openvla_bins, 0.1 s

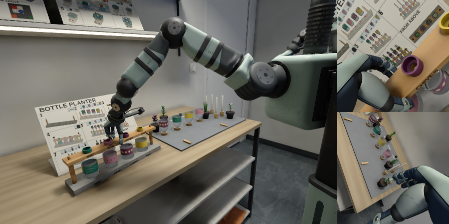R 616 -225 964, 5 96 28, -91 -7 40, 81, tips 13 -10 103, 18 89 104, 3 90 105, -11 90 102. L -216 117 722, 6 95 29, 74 16 -65, 52, tips 12 -6 105, 20 -70 105, 5 -70 105, -8 -28 56. Base. Camera 1218, -5 -96 -28

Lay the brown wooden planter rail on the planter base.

128 128 128 128 128 128 255 128 128 128 128 128 128 128 128 128 128 128 128 128 123 127 128 128 128 211 128 128 128 128 126 128 128 126 128 128 127 128 128 128 128
